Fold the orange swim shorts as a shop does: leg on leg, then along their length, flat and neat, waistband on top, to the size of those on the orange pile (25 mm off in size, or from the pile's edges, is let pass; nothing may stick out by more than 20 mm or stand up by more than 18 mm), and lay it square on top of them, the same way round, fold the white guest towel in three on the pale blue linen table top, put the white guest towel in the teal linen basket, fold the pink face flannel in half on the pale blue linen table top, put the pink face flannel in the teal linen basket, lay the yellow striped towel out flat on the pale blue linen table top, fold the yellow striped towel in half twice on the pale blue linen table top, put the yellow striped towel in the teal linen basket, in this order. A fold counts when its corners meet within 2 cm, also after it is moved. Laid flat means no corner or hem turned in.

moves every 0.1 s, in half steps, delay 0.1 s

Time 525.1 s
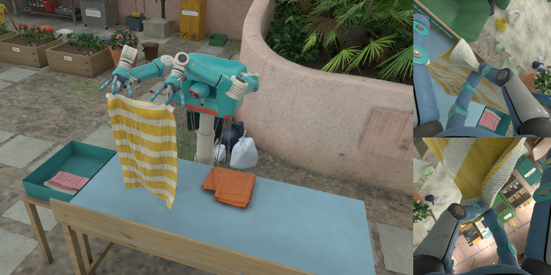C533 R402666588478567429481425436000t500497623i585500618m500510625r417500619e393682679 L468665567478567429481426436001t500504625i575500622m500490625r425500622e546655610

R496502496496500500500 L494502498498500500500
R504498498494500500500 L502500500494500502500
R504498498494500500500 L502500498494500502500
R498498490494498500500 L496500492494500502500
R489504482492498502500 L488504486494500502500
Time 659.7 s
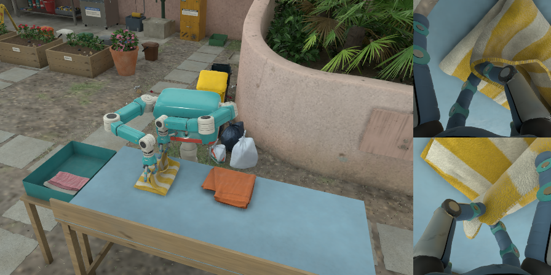C533 R435799608505600499596495474002t500497619i576500622m500512621r425500622e379741658 L451798662504600498596495474000t500506624i576500622m500492625r418500619e517729642

hold
R504498504
hold
hold
hold
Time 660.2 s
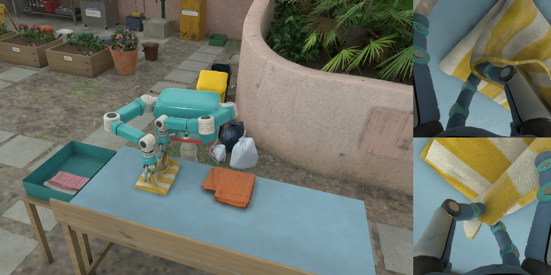C533 R436799608505600499596495474002t500497619i576500622m500512621r425500622e379740658 L451798662504600498596495474000t500506624i576500622m500492625r418500619e517730642

hold
hold
hold
R506500504 L504500504
B500500498
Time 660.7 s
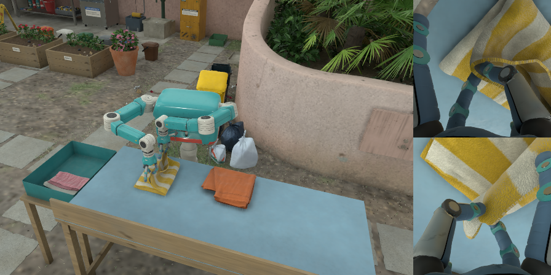C533 R436799608505600499596495474002t500497619i576500622m500512621r425500622e379740658 L451798662504600498596495474000t500506624i576500622m500492625r417500619e517730642

R506500502 L504500502 B500500495
R506500502 L504500502500498500500 B500500492
R508500502500498500500 B501500488
R508500502 L506502504 B501500485
R512502498500498500500 L508502498500498500500 B501499483
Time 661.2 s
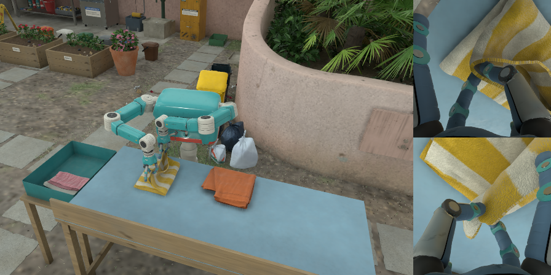C533 R435799609505600499596495474002t500497619i576500622m500512621r425500622e379740658 L451798663504600498596495474000t500506624i576500622m500492625r417500619e517730642

R518500497 L512502498 B501499482
R520500497498496500500 L510502500500496500500 B500499480
R520500495500494500500 L510502500500494500500 B500498478
R522500495500494500500 L512500498500494500500 B501497476
R524500493500494500500 L514500496500496500500 B501497475
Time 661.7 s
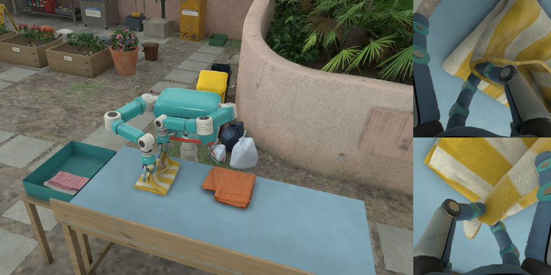C533 R434799610505600499596495472002t500497619i576500622m500512621r425500622e380740662 L450798663505600498596495472000t500506624i576500622m500492625r417500619e515730639

R528500491500494500500 L516502493500494500500 B501496475
R530498493500494500500 L516502495500492500500 B499496473
R530498493498494500500 L516500497500494500500e508506494 B497497469
R530500495498494500500 L518500497500494500500 B497497465
R526498499498494500500 L514500504498494500500 B498498462
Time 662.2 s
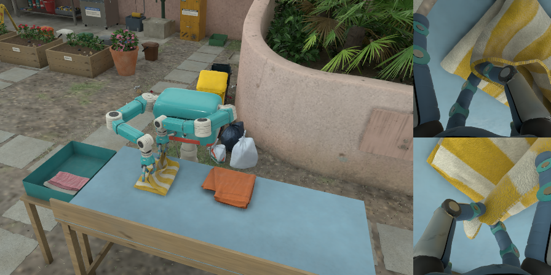C533 R433799608505600499596495472002t500497619i576500622m500512621r425500622e381741665 L450798662504600499596496472000t500506624i576500622m500492625r417500619e512729635

R528498501500494498500 L514500506498494498500 B498499460
R534496497500492498500 L518498501498492498500 B497499459
R542496497500492500500 L522498499500492500500 B498500460
R554496498500488500500 L526498497500492500500 B499500460
R560500498500484500500 L526500493500490500500 B501501462
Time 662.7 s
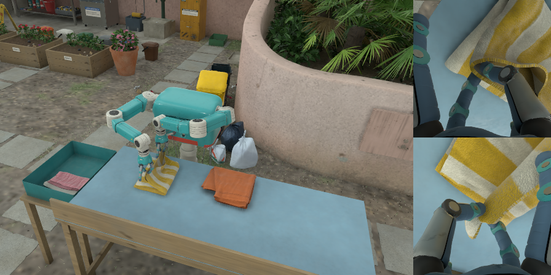C533 R428799610505600499594495467002t500497619i576500621m500512621r425500622e380741673 L448798664505600498595495469000t500506624i576500622m500492625r417500619e505727633

R566502500500480500500 L526502489500490500500 B502502466
R578500504498476500500 L530502489500490500500 B502502468
R578498506498476500500 L528502489500488500500 B501503468
R568500506500480500500 L524500491500490500500 B500503469
R564500506500480500500 L524500491500492500500 B501504469
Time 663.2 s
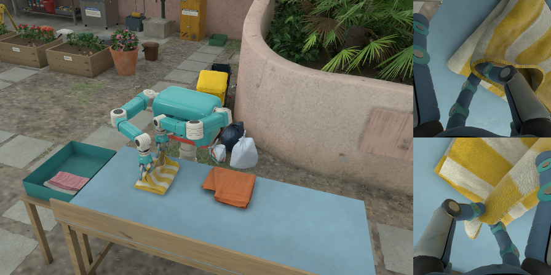C533 R429799611505600499595495469002t500497619i576500621m500512621r425500622e387742677 L448798664504600498595495470000t500506624i576500622m500492625r417500619e502726627

R562500506500480500500 L522500491500492498500 B501505469
R556502502500482500500 L518502489500492498500 B500505469
R544502503500486498500 L512502492500492498500 B500506470
R538502499500488498500 L510502492500492500500 B500507473
R534504495500488498500 L508504488500492500500 B499508475
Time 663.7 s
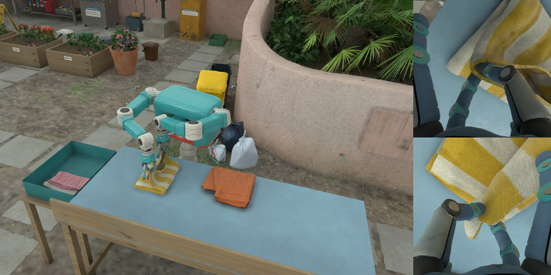C533 R433799612504600499596496472002t500497619i576500621m500512621r425500622e393743680 L449798665504600498595495470000t500506624i576500622m500492625r417500619e498726623

R534504495500488498500 L510504490500494498500 B499508478
R536500501498488500500 L514500496500494498500 B499507480
R536500505498490500500 L514500498500494500500 B499507482
R534500507500490500500 L510502496500494500500 B499507484
R534500509500488500500 L508502498500496500500 B498507487
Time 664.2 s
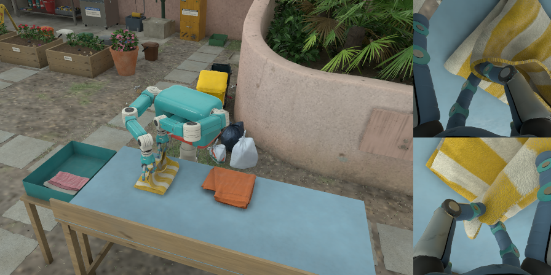C533 R432799610505600499596495472002t500497619i576500621m500512621r425500622e399743681 L449798663505600499595495470000t500506624i576500622m500492625r417500619e496726619

R534500513 L508500500500496500500 B498507489
R535498517498488500500 L508500502498496500500
R533500517 L504502500 B498507495
R529500517500488500500 L502502500500498500500
R529498519 L504500504
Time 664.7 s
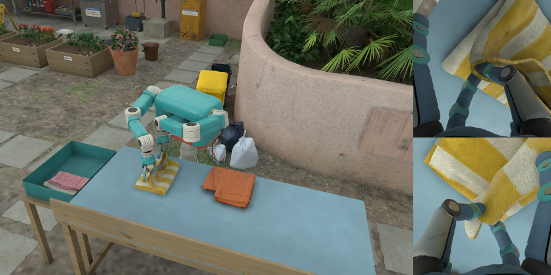C533 R433799609504600499596496472002t500497619i576500621m500512621r425500622e404743682 L450798662504600498596495472000t500506624i576500622m500492625r417500619e495726618

R531498523 L504500506500498500500
R531498525 L502500506e518508487
R527498525500488498500 Le518508487
hold
hold
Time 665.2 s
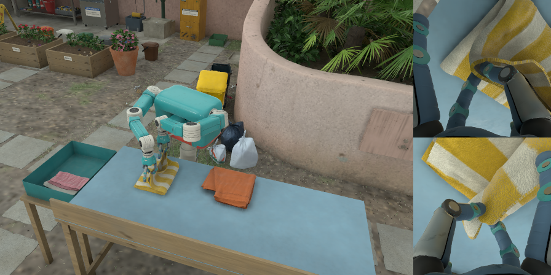C533 R434799608505600500596496472002t500497619i576500621m500512621r425500622e406743681 L451798662504600498596495473000t500506624i576500622m500492625r417500619e496725617

R527498525
hold
R525498527498490500500 L502502502 B500500500
hold
hold
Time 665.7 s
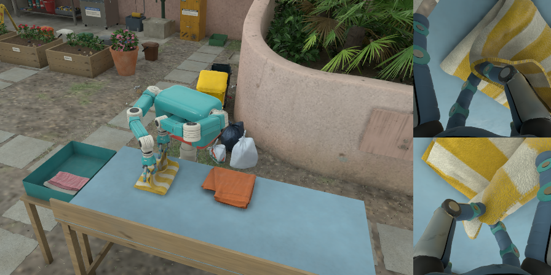C533 R434799608505600500596495472002t500497619i576500621m500512621r425500622e406743681 L451798662504600498596495473000t500506624i576500622m500492625r417500619e496725617

hold
hold
L500500506
hold
hold
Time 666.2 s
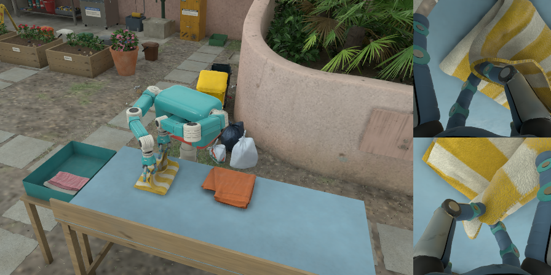C533 R434799608505600500596496472002t500497619i576500621m500512621r425500622e406743681 L451798662504600498596495473000t500506624i576500622m500492625r417500619e496725617

hold
R521500525498488498500 L494502506
R515500526498488496500 L488502508500500498500
R507502526498490496500 L482504511498500496500
R505504528498490494500 L480506513498498494500
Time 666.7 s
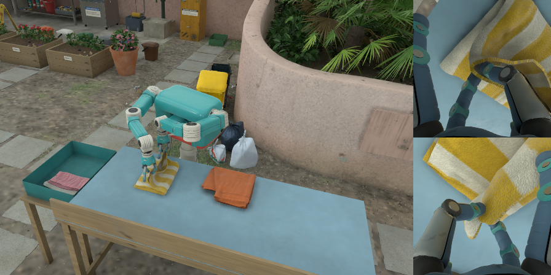C533 R433799609506600499596494473002t500497619i576500621m500512621r425500622e404744682 L450798662505600498596495473000t500506624i576500622m500492625r417500619e495726618

R503504528496490494500 L480506511498498494500
R501504526496490494500 L478508511498500494500
R501506524496492494500 L478508511
R501508522496492494500 L480508511500500496500
R501508522496492494500 L480510511498498494500
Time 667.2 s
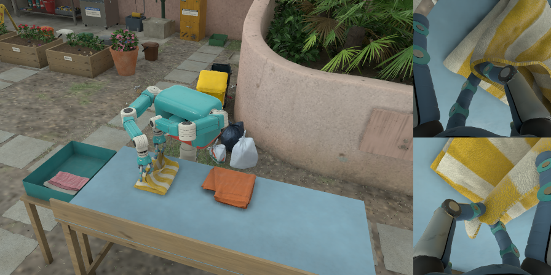C533 R428801610510599497596489473002t500497619i576500621m500512621r425500622e396746684 L445800664510599497596490473000t500506625i576500622m500492624r417500619e489727622

R501508522498492494500 L480512511498498494500
R501508520498494494500 L480512511498500496500
R501508518498494494500 L482514509498500496500
R501510518498494494500 L482514509498500494500
R503512520498494494500 L482516509500500494500
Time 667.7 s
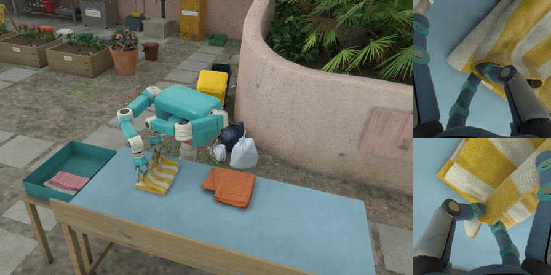C533 R423804611515599495595484474002t500497619i576500621m500512621r425500622e390749687 L440803665515599496595485474000t500506625i576500622m500492624r417500619e484730626

R503512520496494494500 L484518509500500496500
R503512518 L486518508498500496500
R507510516498492496500 L488514506498500496500
R509506516 L492510506t500473480
R512500514498494498500 L496506504
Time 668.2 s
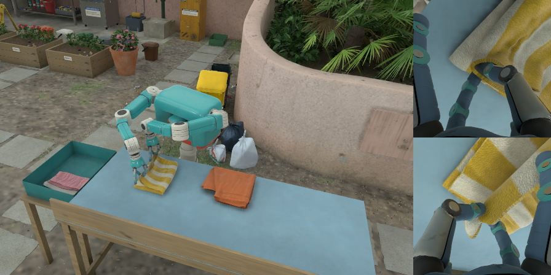C533 R420808612519598494595480475002t500497619i576500621m500512621r425500622e387752689 L436807666520598495595480475000t500506625i576500622m500492624r417500619e479733630

hold
R518496515
hold
hold
hold
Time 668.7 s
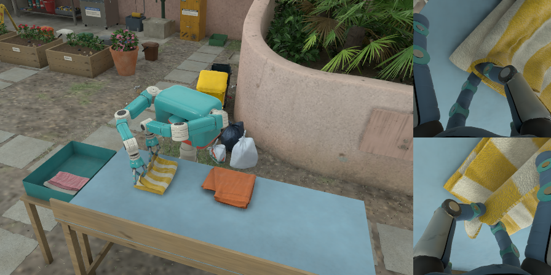C533 R419809612520598494594479475002t500497619i576500621m500512621r425500622e386753689 L435807666520598495595480474000t500506625i576500622m500492624r417500619e479734630

R514496516 L498500506
R512496516 L496500506
L496500506
hold
hold
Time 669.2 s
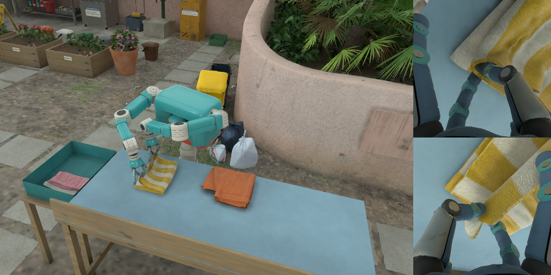C533 R419809612520598494594479475002t500497619i576500621m500512621r425500622e386753690 L435807666520598495595480475000t500506625i576500622m500492624r417500619e479734631

hold
R516500515498494498500 L496504506498500498500
R512504516498494496500 L492508506498500496500
R509508516498494494500 L490512508498500494500
R508512514498494494500 L490514508500500494500
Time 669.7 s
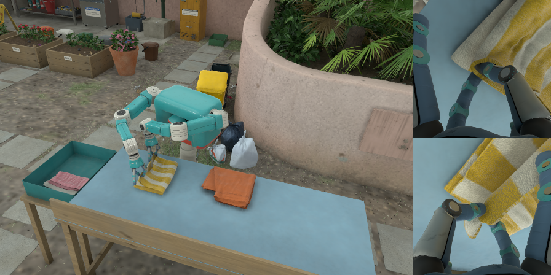C533 R418810612521598493594478475002t500497619i576500621m500512621r425500622e385753690 L434808667521598494594478475000t500506625i576500622m500492624r417500619e478734632

R508512514496494494500 L490516508500500494500m500535470
R510510514496494492500 L490516508498500494500
R511510516496494492500 L490516508498500494500
R511510516496496494500 L492516508498500494500
R510510514496494494500 L492518508498500494500
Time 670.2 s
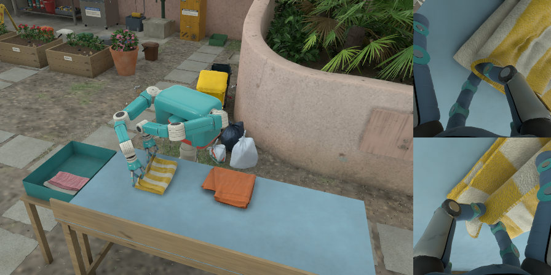C533 R416814613527596492593472475002t500497619i576500621m500512621r425500622e383757692 L432812667527596493593472475000t500506625i576500622m500492624r417500619e474738636

R512510514498494492500 L492518508498500494500
R512508514498494494500 L494516506
R516504513496494496500 L496512506500500496500
L498506506
R518494511498494498500
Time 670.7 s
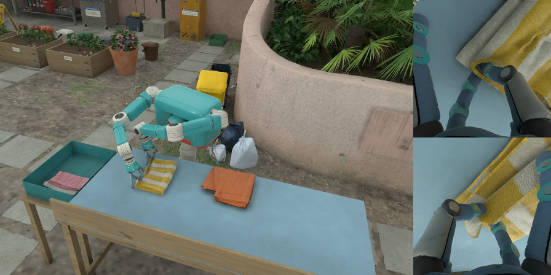C533 R415818613531595491591468475002t500497619i576500621m500512621r425500622e382760693 L430816668531595492591468475000t500506625i576500622m500492624r417500619e471741640

R518494511
hold
Rt500514490m500473480 Lt500474480m500535471r497500498
Rt500507495i505500498m500480487r494500497 Lt500482487i505500497m500525481r496500498
Rt500494501i511500494m500495496r488500494 Lt500500495i514500492m500505493r491500493
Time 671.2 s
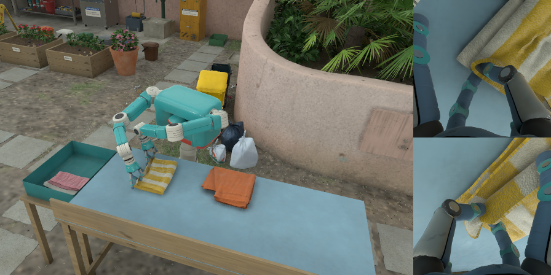C533 R415818613532594491591467475002t500497619i576500621m500512621r425500622e382761693 L430816668532594492591467475000t500506625i576500622m500492624r417500619e471742640

Rt500484504i515500491m500506501r483500489 Lt500512498i515500491m500489498r493500495
Rt500483504i512500492m500508502r487500491 Lt500514499i511500492m500486500r490500492
Rt500486503i511500491m500510503r490500492 Lt500513501i506500495m500485502r493500494
Rt500495501i507500494m500505501r495500496 Lt500505501m500493502
Rt500501500m500501500r497500498 Lr497500497
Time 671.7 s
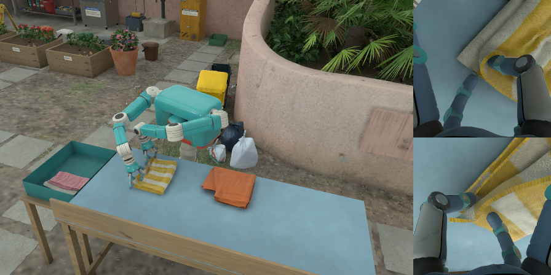C533 R415818613532594491591467475026t500479623i592500612m500519623r407500611e382761693 L430816668532595492591467475025t500520623i590500614m500482623r406500611e471742640

Rt500502500i502500499r498500499 Lt500499500i504500497m500501500r498500498
hold
hold
R516494515498494502500 L496502504500500502500i503500497r498500498
R511492516498494504500 L492500506500500504500i503500497
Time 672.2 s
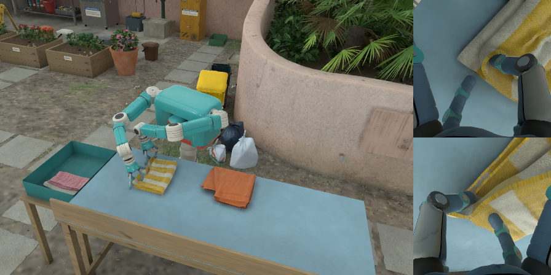C533 R415818613532594491591467475027t500480623i597500608m500520623r404500608e382761693 L430816668532595492591467475027t500520623i593500611m500480623r407500612e471742640

R505492516500494506500 L486500508500500506500i503500497e510518488
R501492518500494506500 L482498511502500508500r498500498e508526488
R499492518500492508500 L482498511502500510500e511526484
R497490518500492510500 L480496511502500510500r498500498e508522488
R497488518500494510500 L478494511502500510500e508516490
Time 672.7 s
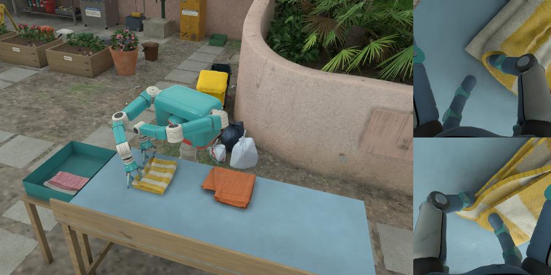C533 R411817614526596492593473475027t500480623i596500609m500520623r404500609e381759694 L426816670525596493593474475027t500520623i593500611m500480623r409500613e471744640

R497488518502494510500 L478494511502500510500
R495488518502494510500 L478494511502500510500
R497488518500494510500 L478492509502500510500
R501486518500494510500 L480490509502500510500
R505484516502494508500 L486488508502500510500
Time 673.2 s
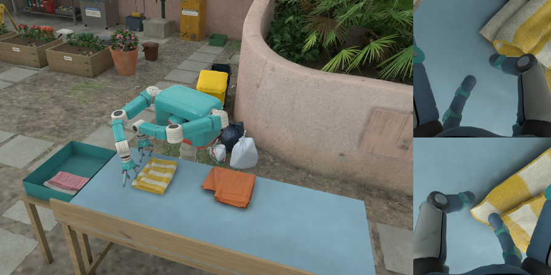C533 R404815616516599495595483474027t500480623i596500609m500520623r404500609e379756694 L420814671516599495595483474027t500520623i593500611m500480623r410500614e471744641

R508482514500494506500 L492486506502500508500
R512480514 L494482504
R512476514500494502500e539486473 L496478506500500502500
R512472512500494502500 L496476506500500502500
R514470512500494502500 L498476504500500502500
